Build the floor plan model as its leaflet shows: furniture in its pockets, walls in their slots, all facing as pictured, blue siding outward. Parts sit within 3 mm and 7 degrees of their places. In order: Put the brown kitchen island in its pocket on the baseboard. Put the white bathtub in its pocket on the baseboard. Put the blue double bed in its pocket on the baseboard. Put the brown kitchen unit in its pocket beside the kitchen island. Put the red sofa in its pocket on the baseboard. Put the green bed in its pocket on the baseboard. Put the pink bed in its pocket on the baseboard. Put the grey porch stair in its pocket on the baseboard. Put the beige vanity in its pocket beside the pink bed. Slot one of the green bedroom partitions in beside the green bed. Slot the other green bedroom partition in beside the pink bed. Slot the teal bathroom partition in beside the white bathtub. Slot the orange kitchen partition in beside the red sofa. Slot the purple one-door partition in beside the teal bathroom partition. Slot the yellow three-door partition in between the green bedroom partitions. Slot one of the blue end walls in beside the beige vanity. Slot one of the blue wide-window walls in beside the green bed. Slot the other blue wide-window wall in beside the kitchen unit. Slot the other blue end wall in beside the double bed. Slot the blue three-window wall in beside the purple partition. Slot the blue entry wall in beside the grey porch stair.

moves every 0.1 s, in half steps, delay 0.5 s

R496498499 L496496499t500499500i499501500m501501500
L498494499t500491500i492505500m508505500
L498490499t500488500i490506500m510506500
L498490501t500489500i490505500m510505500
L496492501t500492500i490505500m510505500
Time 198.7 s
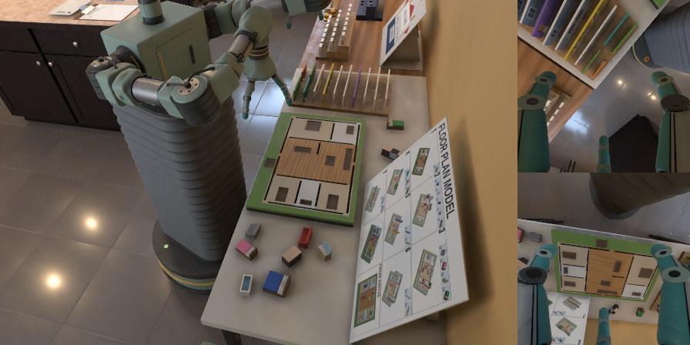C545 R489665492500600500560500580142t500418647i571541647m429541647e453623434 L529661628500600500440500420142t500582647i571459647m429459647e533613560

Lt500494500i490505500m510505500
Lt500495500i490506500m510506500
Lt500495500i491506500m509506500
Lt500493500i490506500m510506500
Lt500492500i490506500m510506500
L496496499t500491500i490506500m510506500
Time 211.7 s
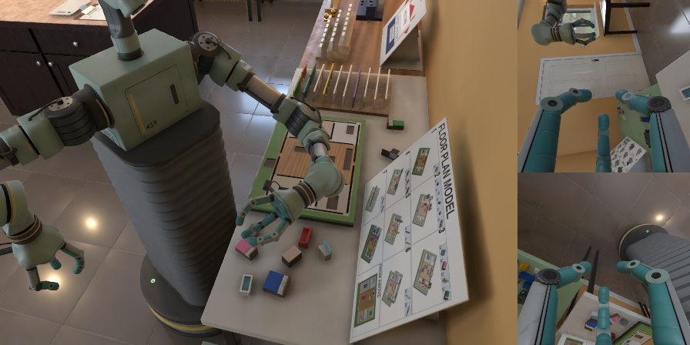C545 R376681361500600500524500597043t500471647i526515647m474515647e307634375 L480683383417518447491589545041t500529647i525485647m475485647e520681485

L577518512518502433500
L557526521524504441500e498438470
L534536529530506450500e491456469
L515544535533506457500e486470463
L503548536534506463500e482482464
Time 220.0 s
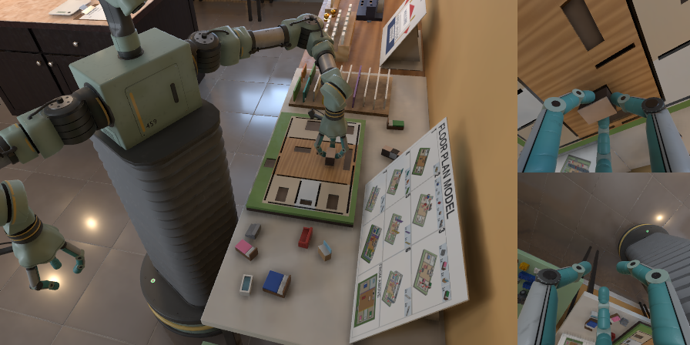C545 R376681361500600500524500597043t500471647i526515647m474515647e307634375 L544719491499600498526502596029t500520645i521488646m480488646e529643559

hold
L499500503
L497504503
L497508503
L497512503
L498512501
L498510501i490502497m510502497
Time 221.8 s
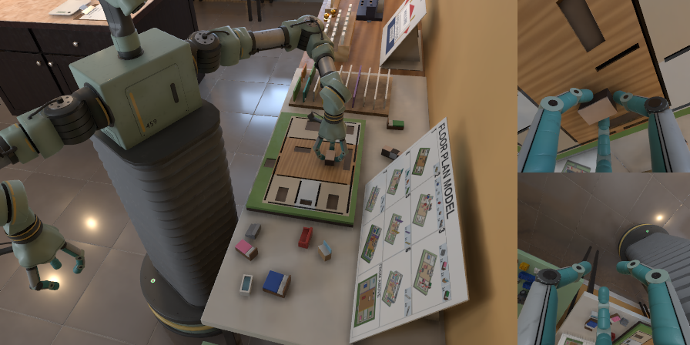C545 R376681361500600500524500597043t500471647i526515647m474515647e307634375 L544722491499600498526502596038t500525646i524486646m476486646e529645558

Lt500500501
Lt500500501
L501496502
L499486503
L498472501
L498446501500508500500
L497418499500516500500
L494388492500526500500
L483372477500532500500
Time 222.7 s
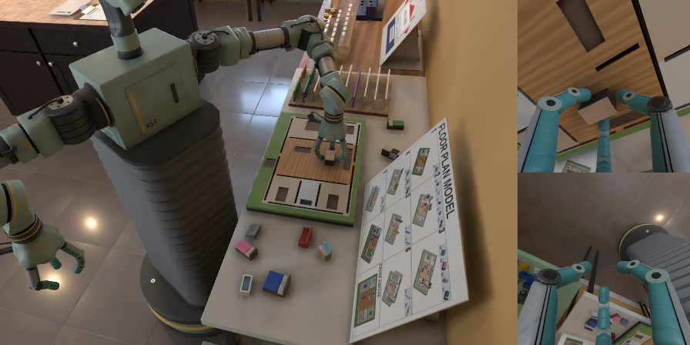C545 R376681361500600500524500597043t500471647i526515647m474515647e307634375 L544722491499600498526502596043t500529647i526485646m474486646e529645558

L462386443500536500500e525464452
L441416410500538500500e537470416
L424454383502540499500e545482384
L417480372502538499500e541494366
L413494368500538500500e536500353
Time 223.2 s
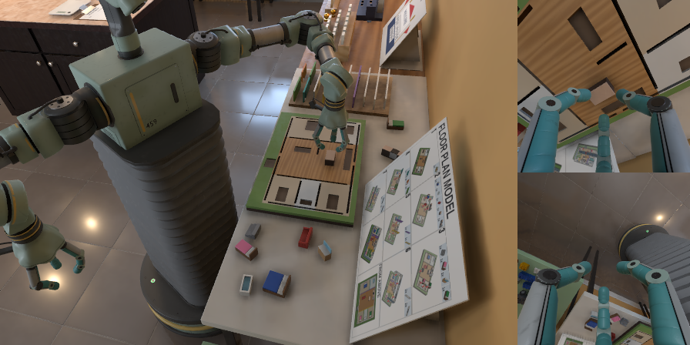C545 R376681361500600500524500597043t500471647i526515647m474515647e307634375 L544707490500600498536502593043t500529647i526485646m474486646e529641559

L413496368500538500500e524500345
L413496368500538500500e515498345
L414498370500538500500e502496342
L413498368498538501500
L413498368498538501500
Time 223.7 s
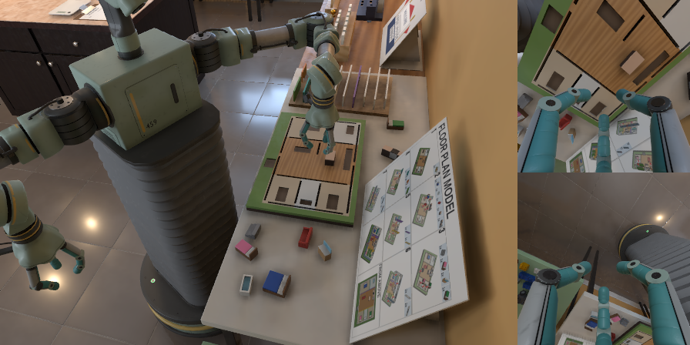C545 R376681361500600500524500597043t500471647i526515647m474515647e307634375 L530693469500600499561501580043t500529647i526485646m474486646e536635542

L413498368498538501500
L414498370499538498500
L415498371499538498500
L415498371497538499500
L416498369498538501500
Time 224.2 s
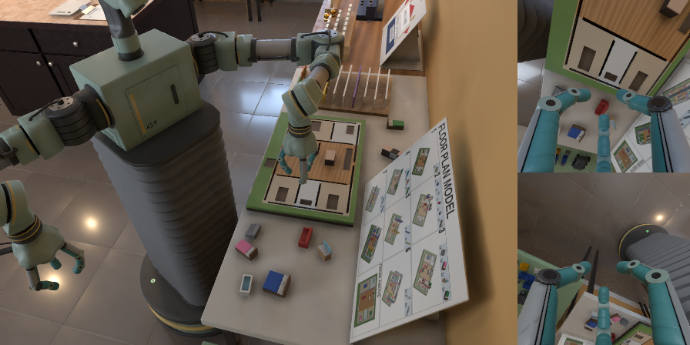C545 R376682361500600500524500597043t500471647i526515647m474515647e307634375 L512693439499600500581501559043t500529647i526485646m474486646e538634509

L416498369498538501500
L416500369500538500500
L416508373499538498500
L424538387497538499500
L436570406497538499500
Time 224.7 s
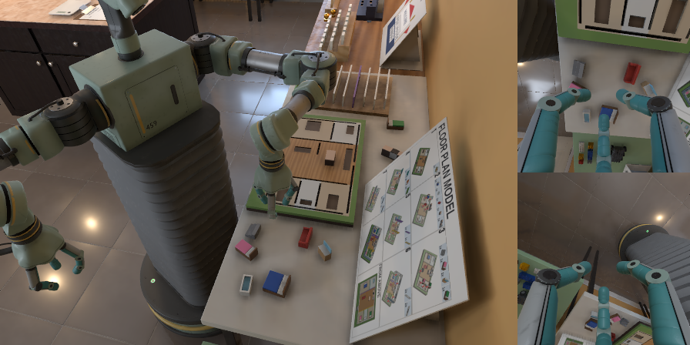C545 R375682361500600500524500597043t500471647i526515647m474515647e307634375 L494693410500600500594500534043t500529647i526485646m474486646e528633476

L461608441498536501500
L481622471497534499500
L496614495497528499500
L501588502497522499500
L502552504
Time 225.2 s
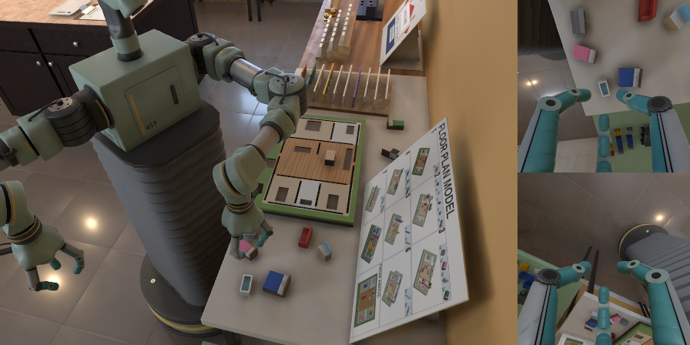C545 R375682361500600500524500597043t500471647i526515647m474515647e307634375 L476697383500600501600500506043t500529647i526485646m474486646e507632449

L502522504500506500500
L500504504
hold
hold
hold
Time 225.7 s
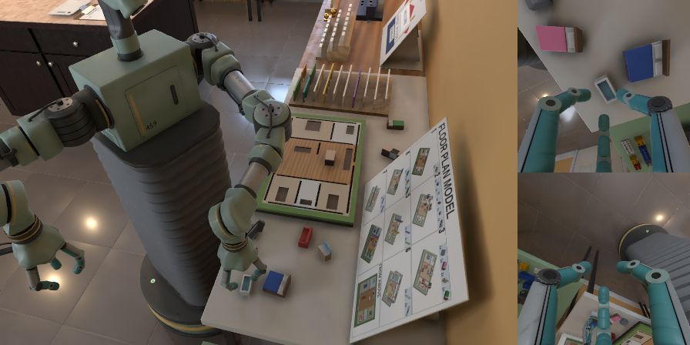C545 R376681361500600500524500597043t500471647i526515647m474515647e308634375 L472720376500600500599500484043t500529647i526485646m474486646e497647442

hold
hold
L501496506
hold
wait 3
L502506504
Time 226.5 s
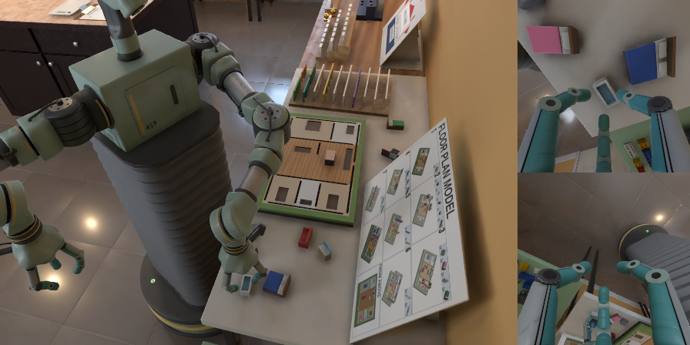C545 R376681361500600500524500597043t500471647i526515647m474515647e308634375 L472722377500600501598500483043t500529647i526485646m474486646e496649442

L502516504
L500526504
L500528504t500495500i497502500m503501500
L500526504i496502500m504502500
L500520504t500495500
Lt500499500i501500500m500500501
Lt500496498i497503499m503502499
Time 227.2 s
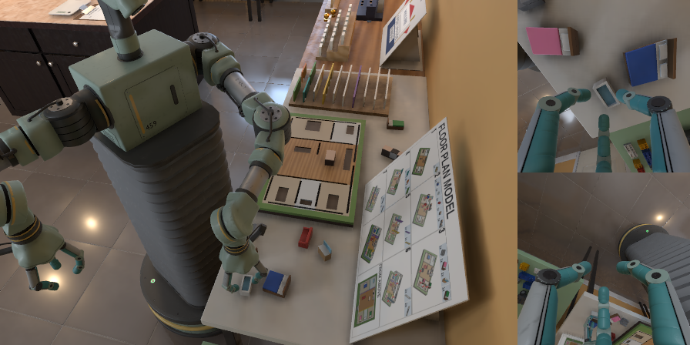C545 R375681361500600500524500597043t500471647i526515647m474515647e308634375 L473722377500600501598500483043t500529647i526485646m474486646e496649442

Lt500493497i493505497m507505497
Lt500490496i490507496m510507495
hold
Lt500490497i495506498m505506498
Li498506499m501506499
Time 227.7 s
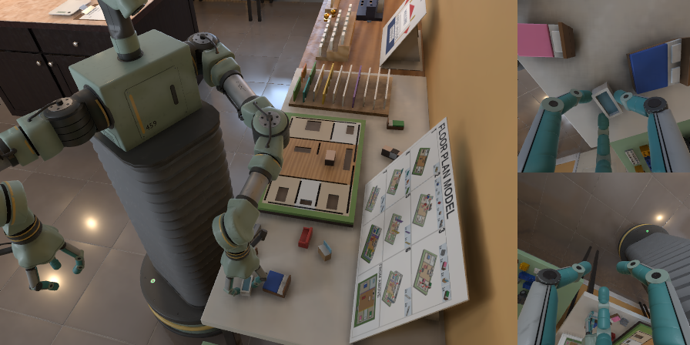C545 R375681361500600500524500597043t500471647i526515647m474515647e308634375 L473728377500600501598500483037t500526647i523486646m477486647e495653442

Li496505498m504505498
hold
hold
L502490504
L504478505
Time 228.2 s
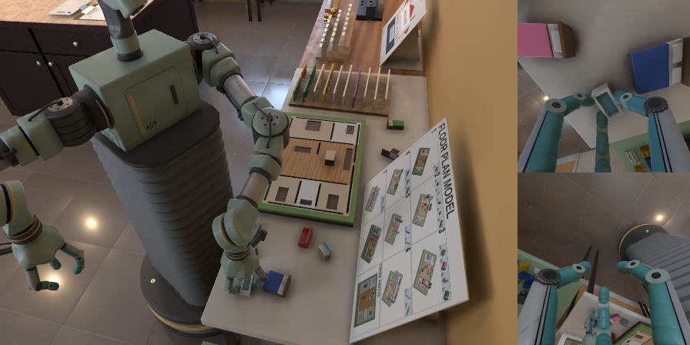C545 R375681361500600500524500597043t500471647i526515647m474515647e308634375 L473728377500600501598500483028t500525646i516488644m484488644e495653442

L515456515
L535442530
L566440556
L594454579500502500500
L614470594
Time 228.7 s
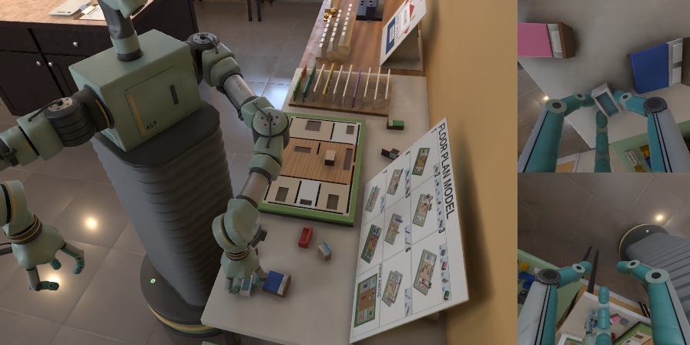C545 R375681361500600500524500597043t500471647i526515647m474515647e308634375 L473728377500600501598500483027t500525647i516487644m484487644e495653442

L621482600
L622492604502502499500
L619496605501502497500
L615496607
L612496610499502498500
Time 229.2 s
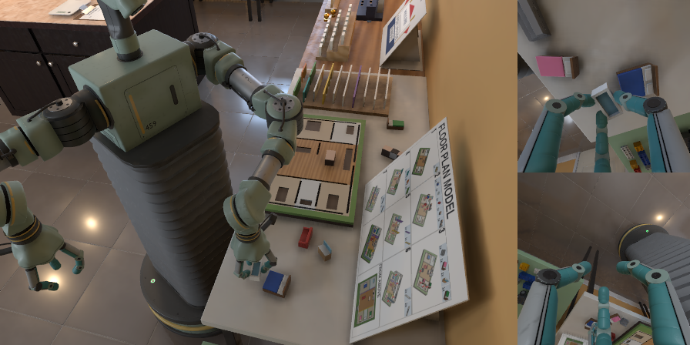C545 R375682361501600500524500597043t500471647i526515647m474515647e308634375 L482718384500600500598500482027t500524647i515487644m484487644e507646450

L610498615
L605498620500504500500i497507498m503507498
L601498624502504499500
L595496626
L590498631501502497500
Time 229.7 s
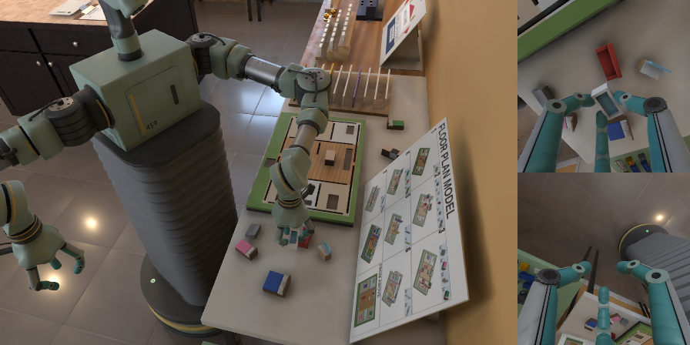C545 R376681361500600500524500597043t500471647i526515647m474515647e307634375 L508716406501600500598499481027t500524647i515487644m485487644e526642473

L583498634
L578498638499502498500
L573498641
L568498645502504499500
L560498646
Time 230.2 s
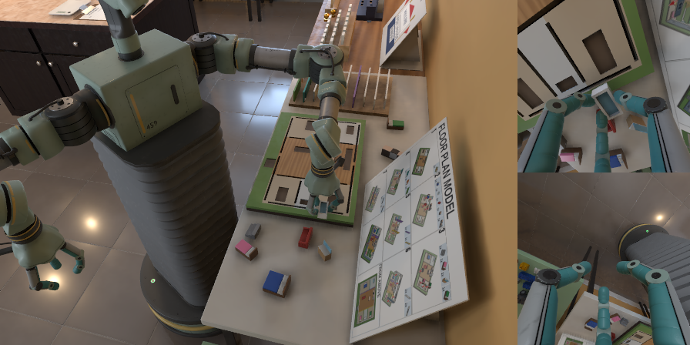C545 R376681361500600500524500597043t500471647i526515647m474515647e307634375 L531716431502600500598498479027t500525647i515488644m484488644e537640500

L555496649
L548498649499502498500
L543498652499502498500
L537498654
L534498656501502497500
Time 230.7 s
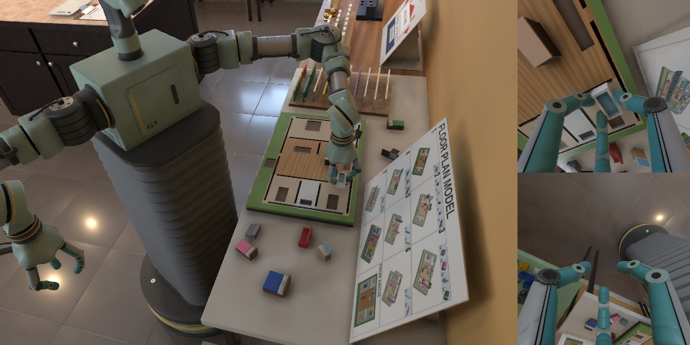C545 R376681361500600500524500597043t500471647i526515647m474515647e307634375 L548716461503600500597497477027t500525647i515488644m484488644e538638529

L531500655
L529502649
L526504639500502500500
L522508615
L516512585
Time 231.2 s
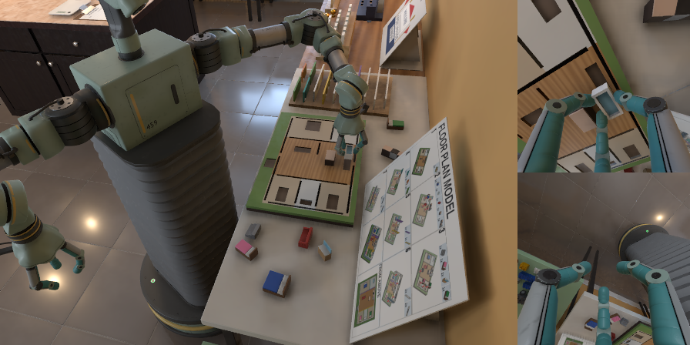C545 R376681361500600500524500597043t500471647i526515647m474515647e307634375 L558716493503600500597497475027t500525647i515488644m484488644e531638556

L508514547
L503512521
hold
L498502501
hold
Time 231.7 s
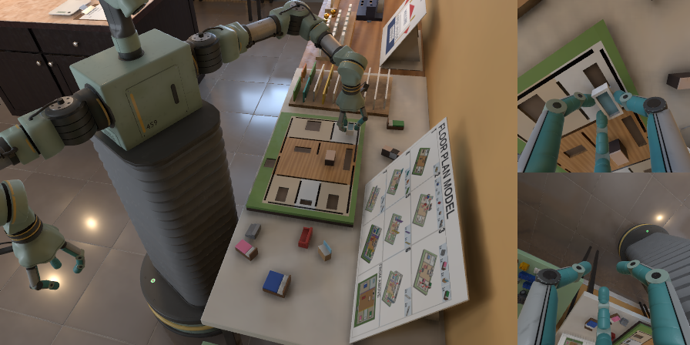C545 R376681361500600500524500597043t500471647i526515647m474515647e308634375 L564717524504600499597496474027t500525647i515488644m484488644e518638576

hold
hold
hold
hold
L497496499
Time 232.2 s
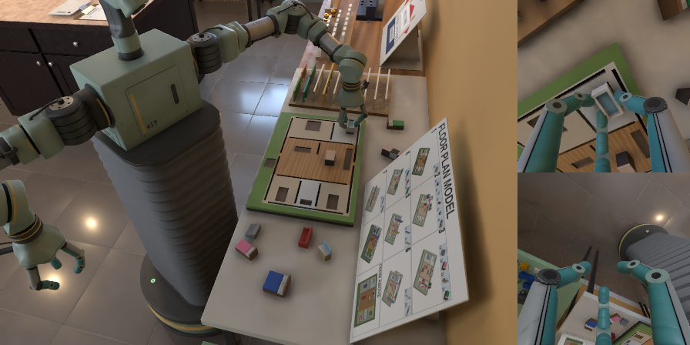C545 R376681361500600500524500597043t500471647i526515647m474515647e308634375 L566720530504600500596496474027t500525647i515488644m484488644e517638578

L497496497
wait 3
L499502498499500498500
L498506496498500496500
L498510496
L499510498498500496500
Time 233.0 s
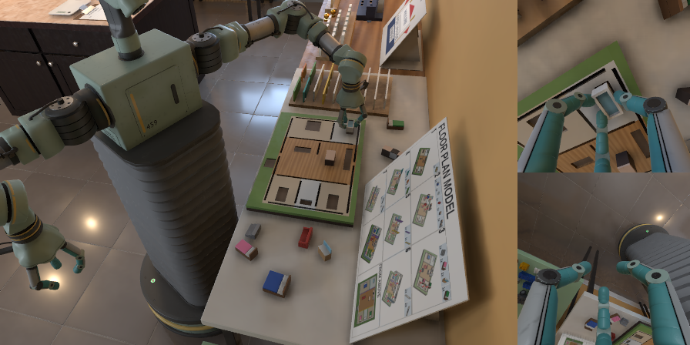C545 R376681361500600500524500597043t500471647i526515647m474515647e308634375 L565720530504600500596496474027t500525647i515488644m484488644e517638578

L498510501
L498510501t500492497i498505499m502505499
Lt500497499i499502499m501502499
Lt500501500i501500500m499499500
Lt500502500i502499500m497499500
Lt500503500i503498500m496498501
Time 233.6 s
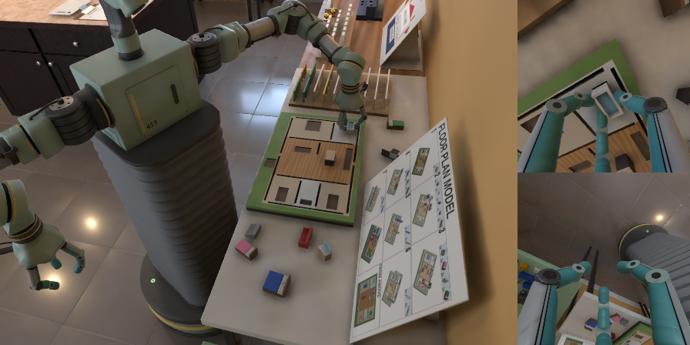C545 R376681361500600500524500597043t500471647i526515647m474515647e308634375 L566722529506600499596494474027t500525647i515488644m484488644e517638578

Lt500504500i504498500m495498501
Lt500508499i510496501m489496501
Li510497502m490497502
Lt500504500i509498502m491498502
Li505499501
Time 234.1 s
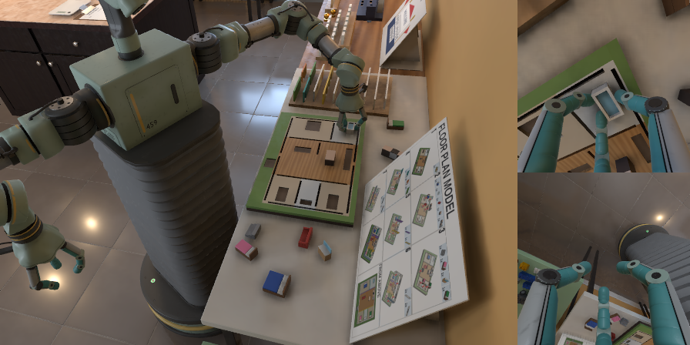C545 R376681361500600500524500597043t500471647i526515647m474515647e308634375 L566723529506600499596494474031t500527647i517487645m484487644e517639577

Li504499501m496499501
Lm496499501
hold
Lm496499500
hold
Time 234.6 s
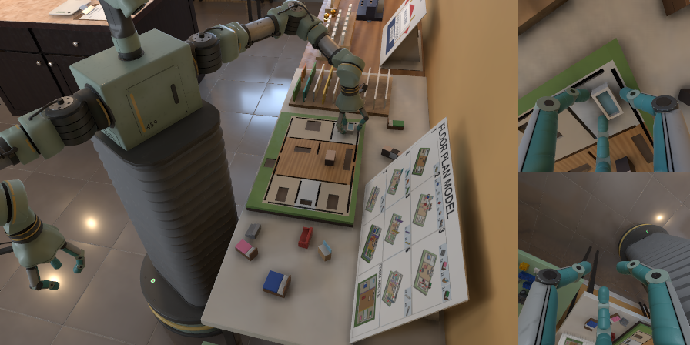C545 R376681361500600500524500597043t500471647i526515647m474515647e308634375 L566723529506600499596494474050t500535647i527483646m473483646e517639577

hold
Lt500502500i504498500m496498501
Lm496498501
Li504498500
Li503499500
L498494501t500503500i505498500m494496501
L498482501i505498500m493496501
L493466490i502499500m494496500
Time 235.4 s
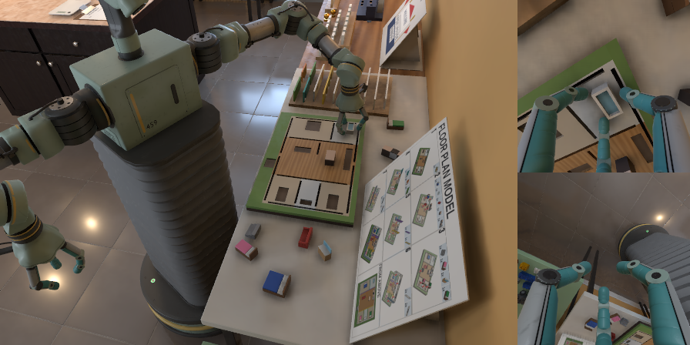C545 R376681361500600500524500597043t500471647i526515647m474515647e308634375 L566723529506600499596494474054t500535647i530483647m469483646e517639577

L486448473i499500500m500499500
L470448441500502500500t500503499i500499500m500500499
L454458406t500503500m501500500
L440476378501504502500e545494443
L433488363t500501500e555494426
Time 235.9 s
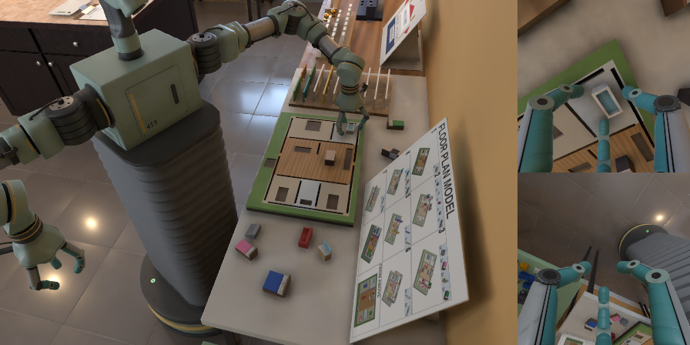C545 R376681361500600500524500597043t500471647i526515647m474515647e308634375 L566722529506600499596494474067t500539647i537480647m463479647e517639578

L432496360501504502500e560492412
L430498361
L431498362499504503500
L431496362
L430498360500504504500
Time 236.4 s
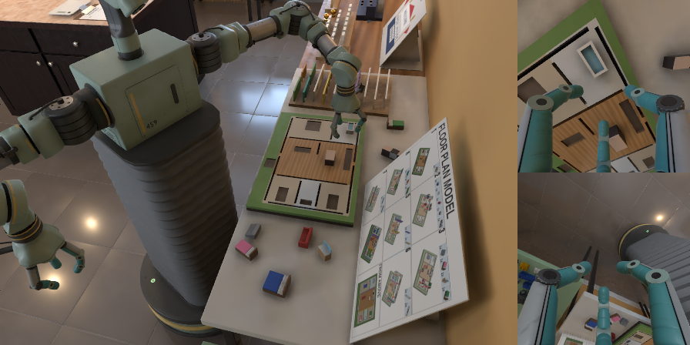C545 R376681361500600500524500597043t500471647i526515647m474515647e308634375 L558714512506600499596494473069t500543647i536479647m463478647e520638574

L430498360e542500361
L432498360501504502500e532504355
L432496362e522502352
L432496362499504503500
L431498362499504503500
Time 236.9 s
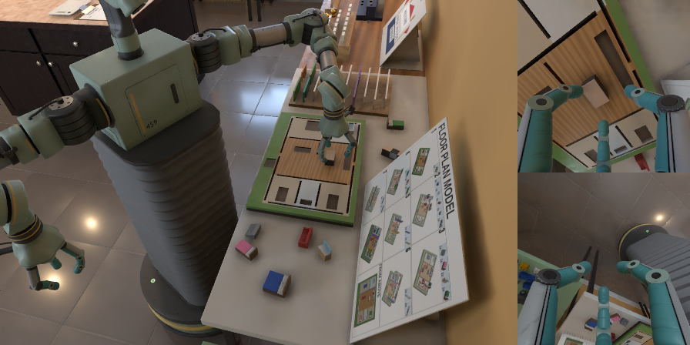C545 R376681361500600500524500597043t500471647i526515647m474515647e307634375 L543714482505600499595495471070t500543647i537479647m463478647e532637553

L432498362499504503500
L431498362498504501500
L432498362499504503500
L432496362
L433496363499504503500
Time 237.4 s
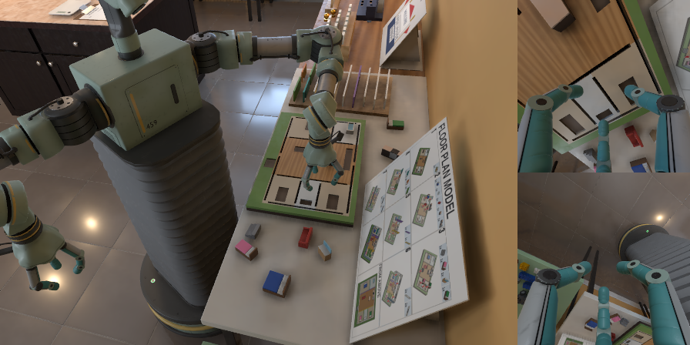C545 R376682361500600500524500597043t500471647i526515647m474515647e307634375 L529714451503600500595497468070t500543647i537479647m463478647e539638522

L431496364498504501500
L431498364498504501500
L433498363
L435500367498504501500
L437504373
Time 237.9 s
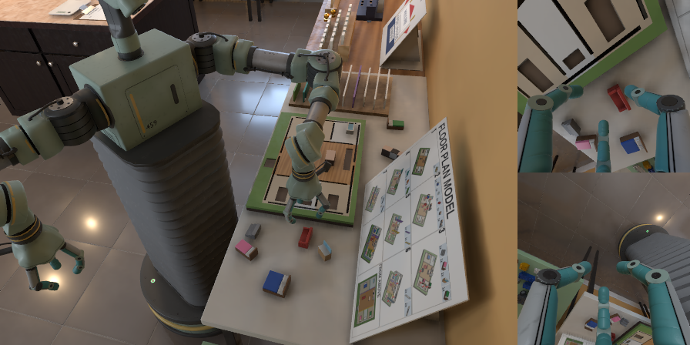C545 R376681361500600500524500597043t500471647i526515647m474515647e307634375 L514714421501600500594499465070t500543647i537479647m463478647e534640490

L446514393
L461526421498502501500
L478528455
L490520483
hold
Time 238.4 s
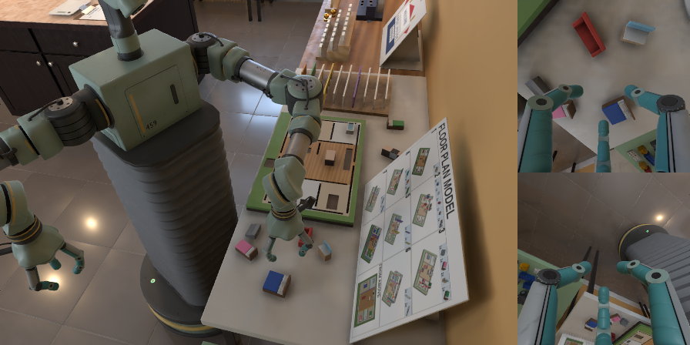C545 R375682361500600500524500597043t500471647i526515647m474515647e307634375 L500714391500600500593500463070t500543647i537479647m463478647e518642461

L502500504
hold
hold
hold
hold
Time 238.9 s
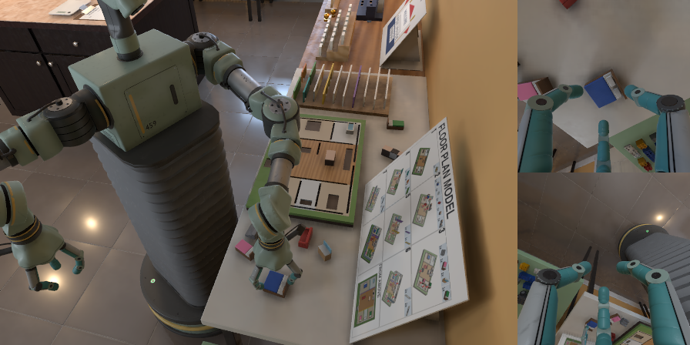C545 R375682361500600500524500597043t500471647i526515647m474515647e307634375 L493719376500600500592500462070t500543647i537479647m463478647e502646446

hold
L501496506
hold
L501496506
hold
hold
